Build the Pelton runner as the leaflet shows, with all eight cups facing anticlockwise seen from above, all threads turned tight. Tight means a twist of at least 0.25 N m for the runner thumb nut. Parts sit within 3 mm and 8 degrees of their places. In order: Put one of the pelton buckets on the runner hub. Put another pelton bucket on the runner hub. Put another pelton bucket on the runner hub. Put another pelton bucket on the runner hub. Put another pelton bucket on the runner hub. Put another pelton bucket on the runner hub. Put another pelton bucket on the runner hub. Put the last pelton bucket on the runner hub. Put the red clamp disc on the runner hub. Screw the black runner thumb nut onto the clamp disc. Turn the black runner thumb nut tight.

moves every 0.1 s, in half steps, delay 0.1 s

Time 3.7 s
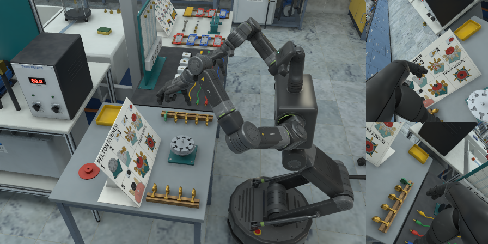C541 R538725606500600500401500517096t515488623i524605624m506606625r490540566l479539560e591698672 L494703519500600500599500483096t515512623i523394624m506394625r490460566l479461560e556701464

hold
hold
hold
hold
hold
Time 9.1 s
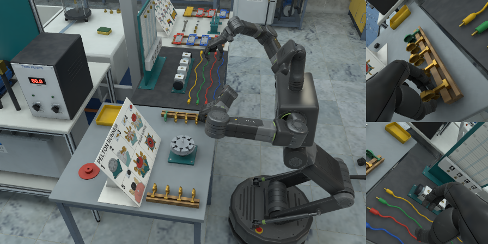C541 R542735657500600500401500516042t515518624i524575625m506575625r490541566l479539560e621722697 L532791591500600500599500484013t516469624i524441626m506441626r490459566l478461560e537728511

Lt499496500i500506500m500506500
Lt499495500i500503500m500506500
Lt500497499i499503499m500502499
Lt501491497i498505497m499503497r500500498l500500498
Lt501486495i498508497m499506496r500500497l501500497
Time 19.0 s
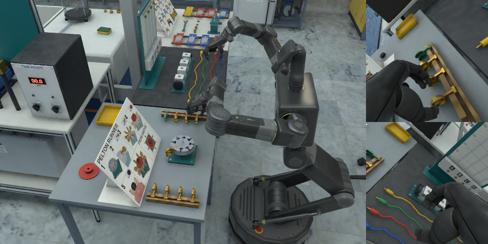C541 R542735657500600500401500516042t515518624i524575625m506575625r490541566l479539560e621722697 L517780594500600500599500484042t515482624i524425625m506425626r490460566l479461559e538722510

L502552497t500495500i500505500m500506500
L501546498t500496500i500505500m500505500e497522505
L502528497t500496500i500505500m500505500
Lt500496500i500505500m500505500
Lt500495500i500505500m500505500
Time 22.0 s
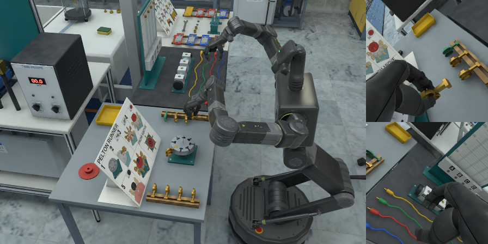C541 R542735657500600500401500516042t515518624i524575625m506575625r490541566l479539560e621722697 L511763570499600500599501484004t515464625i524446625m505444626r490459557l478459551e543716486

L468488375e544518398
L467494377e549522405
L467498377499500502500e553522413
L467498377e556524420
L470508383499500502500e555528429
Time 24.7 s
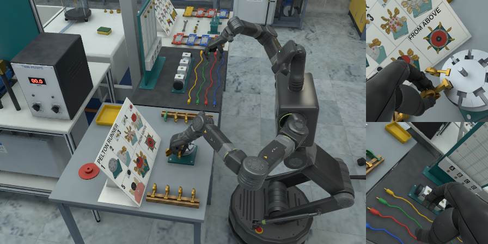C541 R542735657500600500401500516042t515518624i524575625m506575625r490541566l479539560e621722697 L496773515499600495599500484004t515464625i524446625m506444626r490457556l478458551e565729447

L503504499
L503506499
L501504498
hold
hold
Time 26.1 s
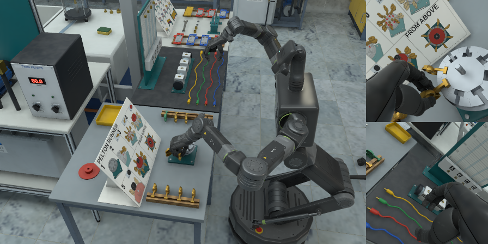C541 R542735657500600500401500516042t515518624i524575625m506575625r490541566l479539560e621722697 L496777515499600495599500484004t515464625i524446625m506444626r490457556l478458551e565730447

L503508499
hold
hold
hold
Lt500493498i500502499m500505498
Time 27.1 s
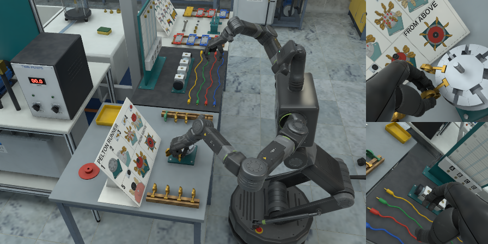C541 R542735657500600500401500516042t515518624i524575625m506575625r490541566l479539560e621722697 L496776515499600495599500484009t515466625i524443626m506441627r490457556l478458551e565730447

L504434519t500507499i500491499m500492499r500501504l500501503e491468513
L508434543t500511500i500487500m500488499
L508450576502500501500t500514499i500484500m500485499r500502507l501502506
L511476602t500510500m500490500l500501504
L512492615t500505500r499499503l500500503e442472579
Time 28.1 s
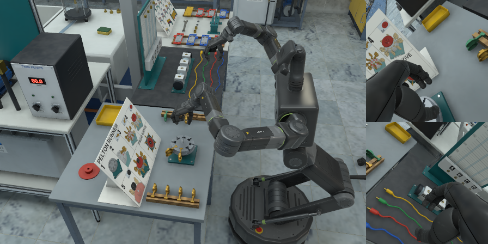C541 R542735657500600500401500516042t515518624i524575625m506575625r490541566l479539560e621722697 L500764563499600497599500484042t515482625i524424625m506425625r490459566l478461558e543717483

L511520616503500499500e473508606
L511532612l500500501e480514601
L511540602504500500500e486520596
L510548587e491528584
L508548555e495528556
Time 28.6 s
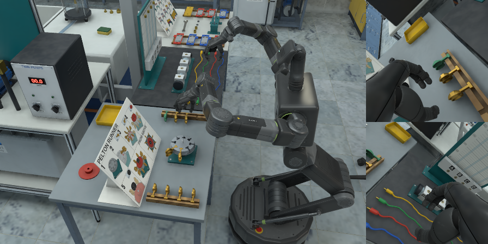C541 R542735657500600500401500516042t515518624i524575625m506575625r490541566l479539560e621722697 L503773593500600499599499484042t515482625i524424625m506425625r490460566l479461560e538721510

L505540525e498518525
L503524507e498514511
L502512501e498510506
hold
hold
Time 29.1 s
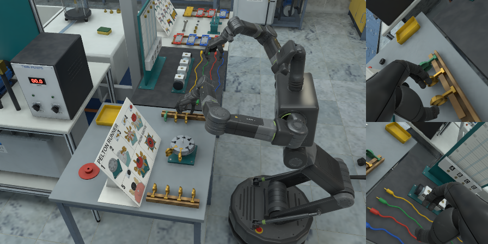C541 R542735657500600500401500516042t515518624i524575625m506575625r490541566l479539560e621722697 L503780596500600499599500484042t515482625i524424625m506425625r490460566l479461560e537724513

hold
hold
hold
L502498494
hold
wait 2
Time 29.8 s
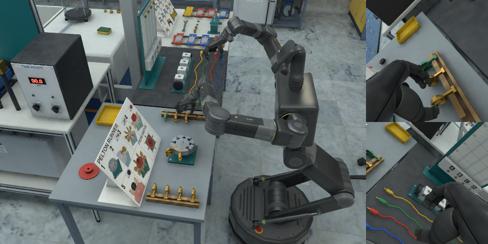C541 R542735657500600500401500516042t515518624i524575625m506575625r490541566l479539560e621722697 L503780596500600499599500484042t515482625i524424625m506425625r490460566l479461560e537724513

L502520497t500494500i500505500m500505500
L502544494503500499500
L500554496t500494500i500505500m500505500
L501546498t500495500i500505500m500505500
L504526498t500495500i500505500m500505500
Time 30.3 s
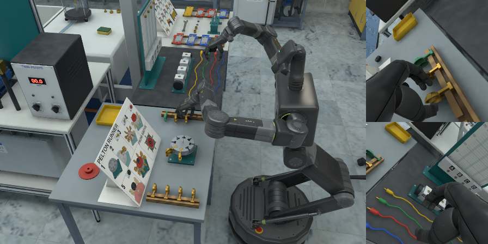C541 R542735657500600500401500516042t515518624i524575625m506575625r490541566l479539560e621722697 L503788596500600500599500484032t515477625i524429625m506430625r490460566l479461560e537729512

Lt500495500i500505500m500505500
L501498498t500495500i500505500m500505500
Lt500495500i500505500m500505500
Lt500495500i500505500m500505500
Lt500495500i500505500m500505500
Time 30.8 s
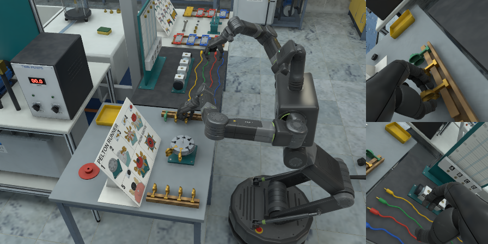C541 R542735657500600500401500516042t515518624i524575625m506575625r490541566l479539560e621722697 L503791596500600500599500484016t515469625i524438625m506438625r490460566l479461560e536731513

Lt500495500i500505500m500505500
Lt500494500i500506500m500505500
Lt500499500i500506500m500501500
Lt500497499i499502499m500502499
Lt500491497i499503498m500504498r500500499l500500499
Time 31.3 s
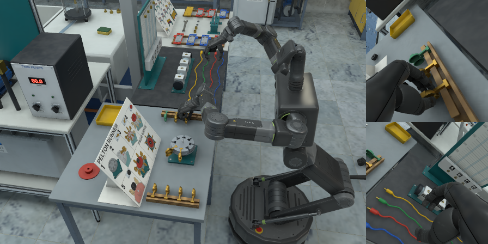C541 R542735657500600500401500516042t515518624i524575625m506575625r490541566l479539560e621722697 L503791596500600500599500484007t515465625i525444626m506442626r490460566l479461560e536731513

Lt501485495i498505498m500507497r500500497l500500497
Lt501483494i499506498m499508496l501500497
Lr500500497
Li499507498m499509496r500500497l501499498
Lt501485495i499507497l500500498
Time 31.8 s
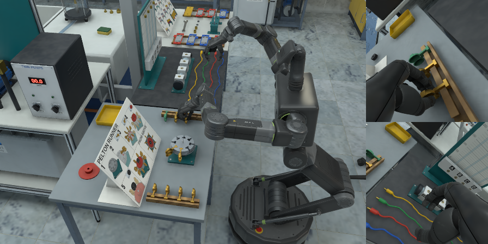C541 R542735657500600500401500516042t515518624i524575625m506575625r490541566l479539560e621722697 L503791596500600500599500484004t515463624i524444625m506443626r490460563l479460557e536731513

L502492497r500500497l500500498
L502470497r500500497l500500498e503478499
L502444494500498500500
L503424476500492500500i498506498r500499497l500499498
L507416452500484500500
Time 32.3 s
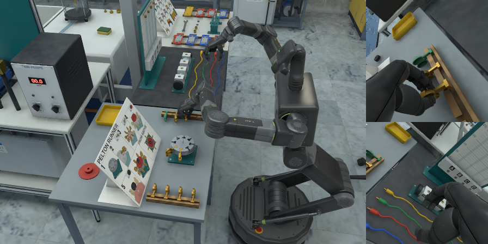C541 R542735657500600500401500516042t515518624i524575625m506575625r490541566l479539560e621722697 L503786595500600500599500484004t515463625i524445625m506443626r490460559l479460553e537727512

L507414426500476500500
L509422408500472500500r500499499l500499499e513454439
L512434396501468498500e516458430
L512444389501466498500e518470424
L512462382500464500500r499498499l500500499e523478420
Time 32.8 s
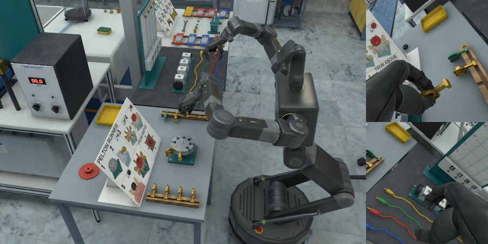C541 R542735657500600500401500516042t515518624i524575625m506575625r490541566l479539560e621722697 L505765576500600501600500506004t515463625i523445625m506443626r490459557l478458552e540716497

L513478375500464500500e526488415
L514492374501466498500e528504411
L513496373501466498500e535506408
L512500374501466498500e540506416
L512502377500466500500
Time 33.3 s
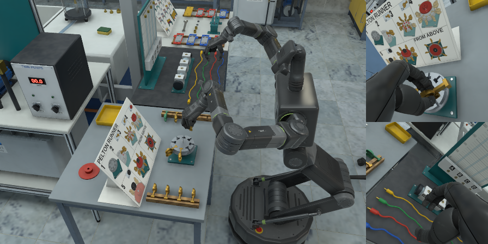C541 R542735657500600500401500516042t515518624i524575625m506575625r490541566l479539560e621722697 L509760543499600502593500538004t515463625i523445625m506443626r490457556l478458551e548714474

L512522392498470499500
L509542416498476499500
L505550451
L504546479500494500500
L503530495
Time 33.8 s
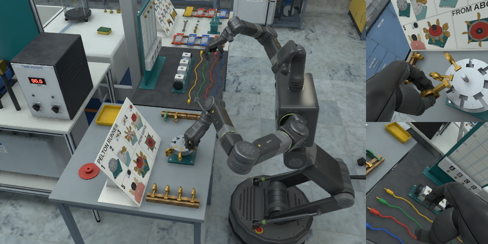C541 R542735657500600500401500516042t515518624i524575625m506575625r490541566l479539560e621722697 L511767519499600503581499558004t515463625i523445625m506443626r490457556l478458551e557720457

L501510498
hold
hold
L503500499498500499500
L502502501496500495500
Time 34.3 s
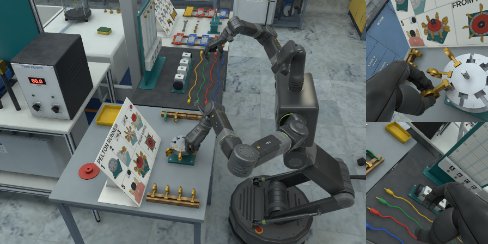C541 R542735657500600500401500516042t515518624i524575625m506575625r490541566l479539560e621722697 L511772518499600502581499559004t515463625i523445625m506443626r490457556l478458551e556722457

L501506503493500493500t500485495i499506498
L501506503
hold
L501502498500500500500
L502504497
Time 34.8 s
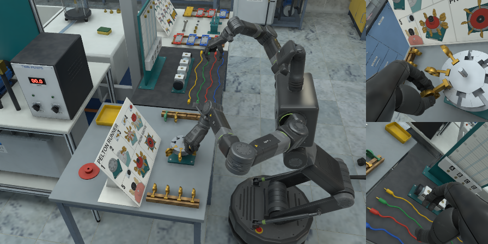C541 R542735657500600500401500516042t515518624i524575625m506575625r490541566l479539560e621722697 L511774519503600499581499559004t515463625i523445625m506443626r490457556l478458551e555723459

L501506498
L503506499
hold
hold
hold
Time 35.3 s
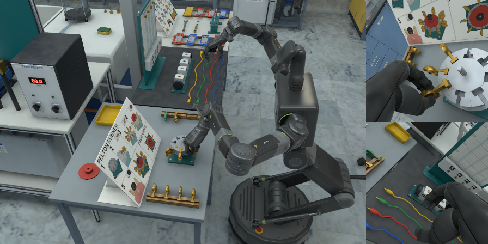C541 R542735657500600500401500516042t515518624i524575625m506575625r490541566l479539560e621722697 L511775519503600499581498559004t515463625i523445625m506443626r490457556l478458551e554723459

hold
L501498498
L501502498
L501506498
L503508499e500498500
L503508499e500498500
L503506499e499502502
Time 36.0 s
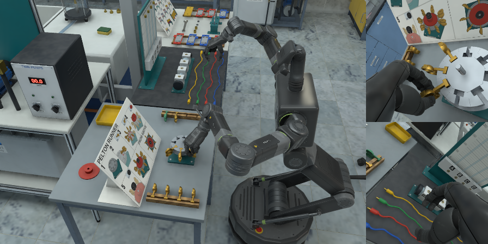C541 R542735657500600500401500516042t515518624i524575625m506575625r490541566l479539560e621722697 L511777519503600499581498559004t515463625i523445625m506443626r490457556l478458551e554723459

L501506498e500500500
hold
L503500499
L503498499
hold
hold
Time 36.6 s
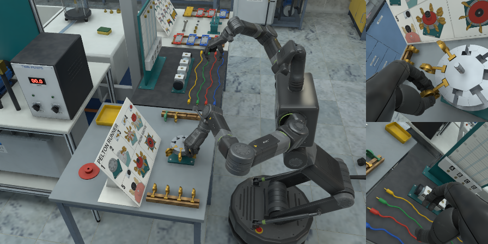C541 R542735657500600500401500516042t515518624i524575625m506575625r490541566l479539560e621722697 L511778519503600499581499559004t515463625i523445625m506443626r490457556l478458551e554723459

hold
hold
L503498499t499485495i500505498m500510495
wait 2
Lt500493498i499502499m499505498
Lt499500500i499500500m499500500
Lt500501500i499499500m499499500
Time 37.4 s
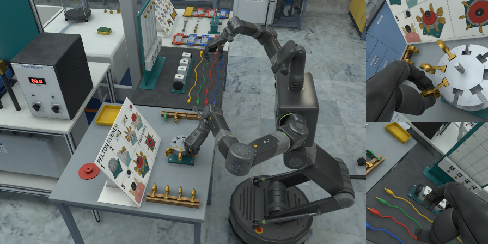C541 R542735657500600500401500516042t515518624i524575625m506575625r490541566l479539560e621722697 L511778519503600499581499559005t515463625i524445625m507443626r490457556l478458551e554723459

L503492499t500501500i500498500m500498500
L503470499t500502500i500498500m500498500
L501446503500502500500t500503500i500497500m500497500
L496432521500506500500t500508500i500492500m500492499r500501504l501501503
L489434543499512502500t500512499i500487500m500488499l500501503
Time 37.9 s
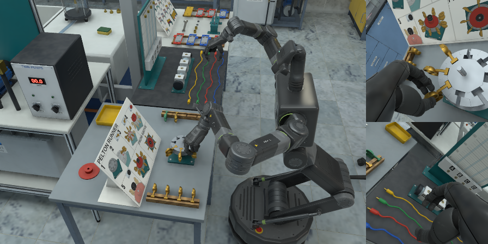C541 R542735657500600500401500516042t515518624i524575625m506575625r490541566l479539560e621722697 L511771520503600499581498558012t515467625i523441625m506439626r490457556l478458551e554720460

L480454575499522502500t500514499i500485500m500487499r500502507l501502506
L474476600500528500500e465478570
L470492614500532500500m500496500r500499503l500500503e461488580
L471496616502532501500i500499500r500500502l500500502e465492584
L471502616503534502500r500500502e468500584
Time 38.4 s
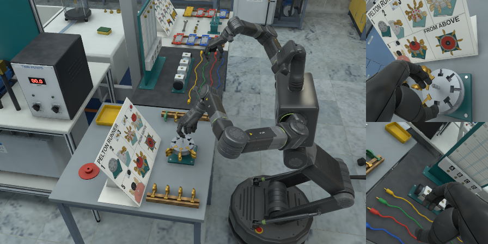C541 R542735657500600500401500516042t515518624i524575625m506575625r490541566l479539560e621722697 L505763540502600498591499541042t515481624i523425625m506425625r490459563l478461557e547715475

L470504614503534502500l501501502e475502584
L470508614503534502500
L470516614503534502500r500501501
L471524612501532503500
L470530609501532503500
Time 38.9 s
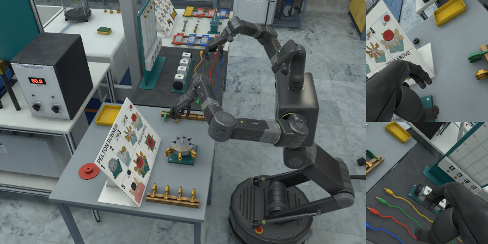C541 R542735657500600500401500516042t515518624i524575625m506575625r490541566l479539560e621722697 L496765572502600498599499510042t515482624i523425625m506425625r490459565l479461559e540717498

L473538601503530502500e494526579
L477544585503526502500
L484546554503518502500
L493542526503510502500
L496526507
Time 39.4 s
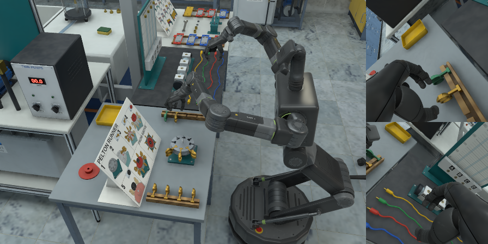C541 R542735657500600500401500516042t515518624i524575625m506575625r490541566l479539560e621722697 L489777598501600499599499485042t515482624i523425625m506425625r490460566l479461559e538726518

L500512500
L501502498
hold
hold
hold
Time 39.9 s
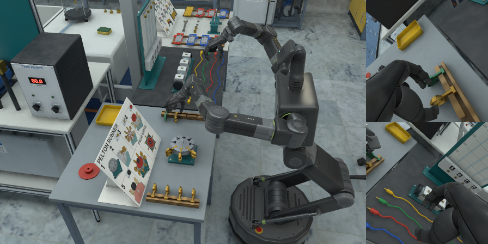C541 R542735657500600500401500516042t515518624i524575625m506575625r490541566l479539560e621722697 L489780599500600499599500484042t515482624i523425625m506425625r490460566l479461559e538727518

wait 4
L500496496
hold
hold
hold
L502522497t500496500i500505500m500505500
L503546495
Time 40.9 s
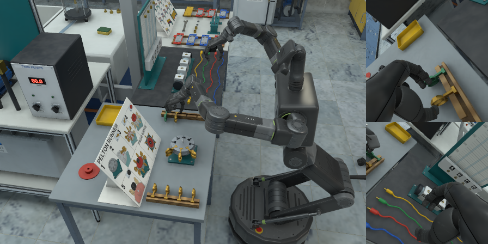C541 R542735657500600500401500516042t515518624i524575625m506575625r490541566l479539560e621722697 L488780598500600500599500484042t515482624i523425625m506425625r490460566l479461559e537728518

L503556495t500496500i500505500m500505500
L502546497502500501500t500496500i500505500m500505500
L501526498i500505500m500505500
Lt500497500i500505500m500505500
Lt500497500i500505500m500505500
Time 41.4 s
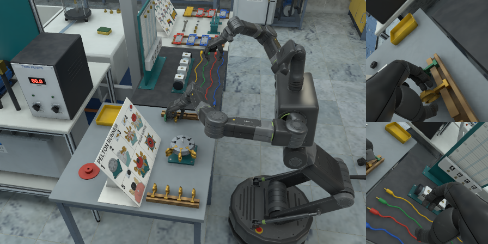C541 R542735657500600500401500516042t515518624i524575625m506575625r490541566l479539560e621722697 L489791598500600500599500484029t515476624i523433625m506433625r490460566l479461559e537734518

Lt500496500i500505500m500505500
Li500505500m500505500
L502498497t500496500i500505500m500505500
Lt500496500i500506500m500505500
Lt500496500i500506500m500505500
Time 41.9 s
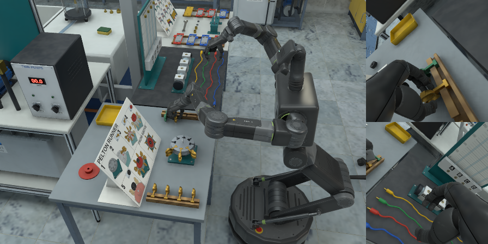C541 R542735657500600500401500516042t515518624i524575625m506575625r490541566l479539560e621722697 L489791598500600500599500484017t515472624i524440626m506440625r490460566l479461559e537734518

Lt500496500i500506500m500505500
Lt500496500i500505500m500505500
Lt500496500i500501499m500505500
Lt500497499i499504498m500502498
L503498499t500491497i498506497m500504497r500499498l500499498
